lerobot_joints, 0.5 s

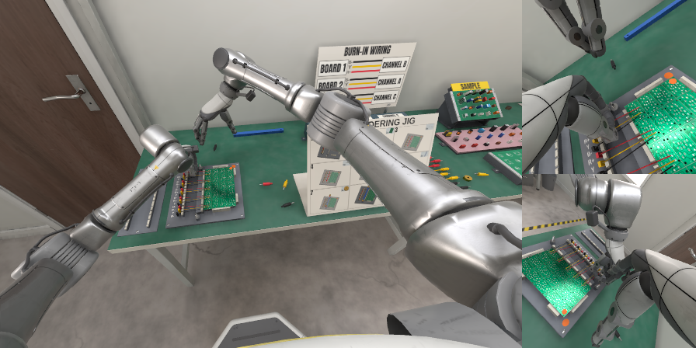R joints 79 17 -53 53 101 -80 -59, 724 55 148, -1 0 -100, -26 97 0, 104, tips 9 -10 133, 25 112 135, 7 113 135, -11 113 131. L joints 38 32 -38 101 31 -83 50, 682 162 25, -13 -10 -99, -99 3 13, 0, tips 19 -46 122, 20 -55 123, 7 -47 76, -11 -45 67. Torso joints 711. Base. Camera 135 -10 597, 65 -10 -75, -15 -99 0
{"right_j1.pos": 79.3, "right_j2.pos": 17.3, "right_j3.pos": -52.6, "right_j4.pos": 52.7, "right_j5.pos": 101.4, "right_j6.pos": -79.8, "right_j7.pos": -59.4, "right_grip.pos": 100, "right_thumb_x.pos": 8.7, "right_thumb_y.pos": -10.1, "right_thumb_z.pos": 133.0, "right_index_x.pos": 24.9, "right_index_y.pos": 112.3, "right_index_z.pos": 134.9, "right_middle_x.pos": 6.5, "right_middle_y.pos": 112.7, "right_middle_z.pos": 135.3, "right_ring_x.pos": -11.4, "right_ring_y.pos": 113.2, "right_ring_z.pos": 131.3, "left_j1.pos": 37.6, "left_j2.pos": 31.6, "left_j3.pos": -37.9, "left_j4.pos": 100.5, "left_j5.pos": 30.8, "left_j6.pos": -83.0, "left_j7.pos": 50.1, "left_grip.pos": 0, "left_thumb_x.pos": 18.9, "left_thumb_y.pos": -45.7, "left_thumb_z.pos": 121.7, "left_index_x.pos": 20.2, "left_index_y.pos": -54.6, "left_index_z.pos": 123.0, "left_middle_x.pos": 7.3, "left_middle_y.pos": -46.7, "left_middle_z.pos": 76.1, "left_ring_x.pos": -10.7, "left_ring_y.pos": -44.5, "left_ring_z.pos": 67.3, "t1.pos": 710.8, "forward.pos": 0.0, "left.pos": 0.0, "turn_left.pos": 0.0}

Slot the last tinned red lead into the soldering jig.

{"right_j1.pos": 79.3, "right_j2.pos": 17.3, "right_j3.pos": -52.6, "right_j4.pos": 52.7, "right_j5.pos": 101.4, "right_j6.pos": -79.8, "right_j7.pos": -59.4, "right_grip.pos": 100, "right_thumb_x.pos": 8.8, "right_thumb_y.pos": -9.9, "right_thumb_z.pos": 133.1, "right_index_x.pos": 24.9, "right_index_y.pos": 112.2, "right_index_z.pos": 134.9, "right_middle_x.pos": 6.5, "right_middle_y.pos": 112.7, "right_middle_z.pos": 135.4, "right_ring_x.pos": -11.4, "right_ring_y.pos": 113.0, "right_ring_z.pos": 131.4, "left_j1.pos": 36.8, "left_j2.pos": 31.5, "left_j3.pos": -38.3, "left_j4.pos": 99.7, "left_j5.pos": 29.6, "left_j6.pos": -81.3, "left_j7.pos": 49.8, "left_grip.pos": 0, "left_thumb_x.pos": 18.9, "left_thumb_y.pos": -46.7, "left_thumb_z.pos": 121.7, "left_index_x.pos": 20.2, "left_index_y.pos": -53.6, "left_index_z.pos": 123.0, "left_middle_x.pos": 7.1, "left_middle_y.pos": -47.0, "left_middle_z.pos": 75.5, "left_ring_x.pos": -10.6, "left_ring_y.pos": -44.4, "left_ring_z.pos": 66.8, "t1.pos": 710.8, "forward.pos": 0.0, "left.pos": 0.0, "turn_left.pos": 0.0}
